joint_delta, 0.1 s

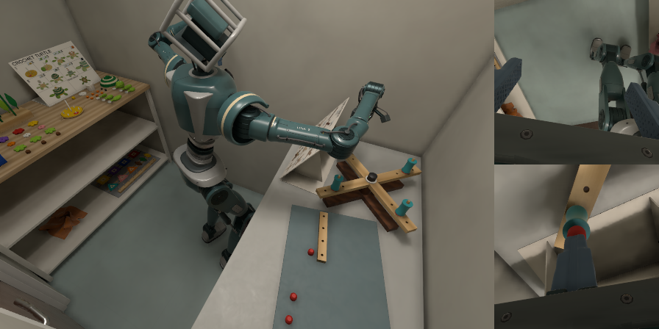R joints 82 57 -74 79 -96 99 100, 518 -392 206, 1 0 -100, -98 -19 -1, 0. L joints 154 85 -119 125 -65 115 -136, 284 362 351, 1 1 -100, -1 -100 -1, 110. Torso joints 433. Base. Camera -358 -762 865, 43 56 -71, 79 -61 0

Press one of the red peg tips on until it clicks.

B500500500
